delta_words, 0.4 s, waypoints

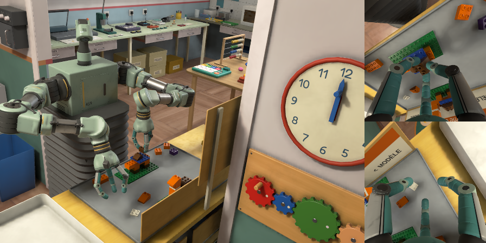R -183 790 1010, 33 88 -35, -90 40 17, 59, tips 0 -37 147, 33 19 147, -33 19 147. L -113 800 1359, 3 100 1, 63 -3 78, 22, tips 0 11 147, 21 -9 150, -22 -9 151. Base. Camera 1723, 4 44 90, 100 -8 0

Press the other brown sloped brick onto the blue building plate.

R right 0 close 1t500500500i500500500m500500501 L down 5 near 1 tipleft 1 close 15t500499499i486503496m514503496 B500500500
